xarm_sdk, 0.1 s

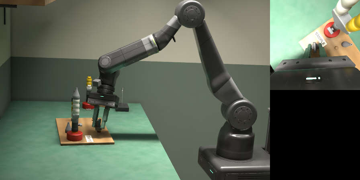R 608 -32 939, 20 37 -91, 89 -46 0, 24. Camera 784 1613 1444, -18 -96 -21, -98 17 5
arm.set_servo_cartesian([608.3, -31.8, 939.4, 179.7, -24.7, 62.6])
arm.set_gripper_position(189)

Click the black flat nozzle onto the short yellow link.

arm.set_servo_cartesian([609.9, -63.2, 967.9, 179.8, -24.7, 55.2])
arm.set_gripper_position(0)
